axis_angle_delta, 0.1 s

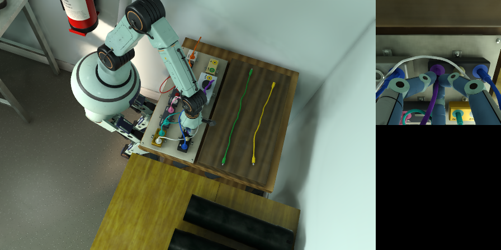R 356 -164 855, 2 0 -100, -50 -86 -1, 3, tips 0 -12 148, 6 5 146, -7 5 147. Base. Camera 441 -784 2196, -7 43 -90, 95 31 8

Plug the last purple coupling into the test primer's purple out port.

position: 0.0 0.2 -0.8; rotation: 0.53 0.84 0.09 0.7; gripper: 0.0; thumb: 0.0 0.6 -0.2; index: 0.4 -0.7 0.1; middle: 0.1 0.0 0.0
base: 0.0 0.0 0.0
